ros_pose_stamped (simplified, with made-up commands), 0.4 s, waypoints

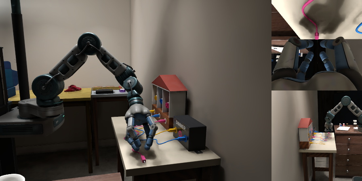R 585 -343 59, 9 -70 -71, 76 -41 50, 35, tips 0 -27 157, 27 0 157, 0 27 157, -27 0 157. Base. Camera 515 -1008 371, 7 98 -17, 100 -7 0
pose: {position: {x: 0.5851, y: -0.3428, z: 0.0589}, orientation: {x: 0.830, y: 0.406, z: -0.124, w: 0.362}}
gripper: {position: 0.0351}
thumb: {thumb_x: 0.0000, thumb_y: -0.0272, thumb_z: 0.1574}
index: {index_x: 0.0271, index_y: 0.0000, index_z: 0.1569}
middle: {middle_x: 0.0000, middle_y: 0.0269, middle_z: 0.1573}
ring: {ring_x: -0.0273, ring_y: 0.0000, ring_z: 0.1571}
base: {forward: 0.0000, left: 0.0000, turn_left: 0.000}

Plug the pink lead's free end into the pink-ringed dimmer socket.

pose: {position: {x: 0.5853, y: -0.3462, z: 0.0332}, orientation: {x: 0.827, y: 0.411, z: -0.123, w: 0.363}}
gripper: {position: 0.0354}
thumb: {thumb_x: 0.0000, thumb_y: -0.0279, thumb_z: 0.1574}
index: {index_x: 0.0275, index_y: 0.0000, index_z: 0.1570}
middle: {middle_x: 0.0000, middle_y: 0.0270, middle_z: 0.1572}
ring: {ring_x: -0.0272, ring_y: 0.0000, ring_z: 0.1572}
